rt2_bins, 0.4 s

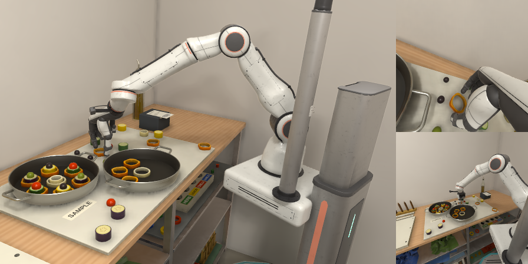R 613 438 38, 1 0 -100, 100 -2 1, 41, tips 21 23 176, 21 109 178, 9 62 105, -14 57 94, -31 55 85. Base. Camera -501 1053 599, 65 -68 -35, -70 -71 8

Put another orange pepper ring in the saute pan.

0 127 128 125 128 128 128 194 128 132 128 128 124 128 128 128 128 128 128 128 128 128 128 128 128 128
